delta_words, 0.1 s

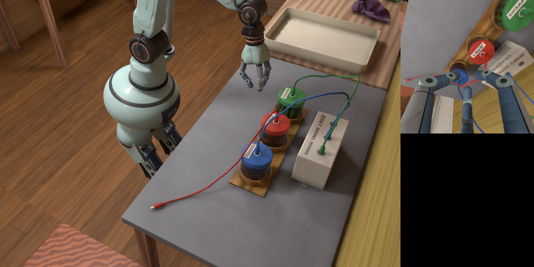R 197 825 1043, 14 97 -20, 92 -20 -35, 31, tips 0 -23 147, 20 12 147, -20 12 147. Base. Camera 1106, 0 71 70, 100 0 0

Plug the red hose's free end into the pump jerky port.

R left 50 down 7 near 15 tipaway 1 ccw 4 tipleft 7 close 1t500500500i501501500m500500500 B500500500
